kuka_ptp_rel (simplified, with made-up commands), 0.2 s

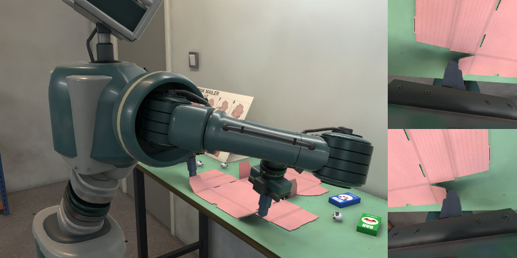R joints 76 53 -96 117 80 -68 65, 385 -164 39, 1 21 -98, -1 -98 -21, 0. L joints 76 54 -96 117 81 -68 63, 384 170 40, 0 -21 -98, 1 -98 21, 0. Torso joints 381. Base. Camera -277 -779 504, 56 79 -25, 82 -58 -1

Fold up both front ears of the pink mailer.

R: PTP_REL {A1 -1.51, A2 1.08, A3 2.30, A4 0.48, A5 3.53, A6 4.62, A7 -2.74}
L: PTP_REL {A1 -1.50, A2 0.83, A3 2.29, A4 0.18, A5 3.67, A6 4.43, A7 -2.22}
L: GRIP(0.4)
